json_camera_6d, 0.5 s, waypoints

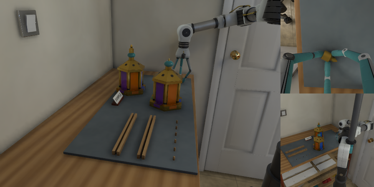R 249 -81 1287, -2 93 38, -78 -25 57, 22, tips 0 -17 199, 16 9 198, -15 9 199. Base. Camera 441, 2 -92 -38
{"arm": {"position": [0.249, -0.081, 1.287], "rotation": [-0.623, 0.286, -0.728, -0.782, -0.250, 0.571], "gripper": 0.022, "thumb": [0.000, -0.017, 0.199], "index": [0.016, 0.009, 0.198], "middle": [-0.015, 0.009, 0.199]}, "base": [0.000, 0.000, 0.000]}

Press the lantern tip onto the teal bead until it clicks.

{"arm": {"position": [0.248, -0.081, 1.287], "rotation": [-0.624, 0.285, -0.727, -0.781, -0.251, 0.572], "gripper": 0.009, "thumb": [0.000, -0.017, 0.199], "index": [0.016, 0.009, 0.199], "middle": [-0.014, 0.009, 0.199]}, "base": [0.000, 0.000, 0.000]}
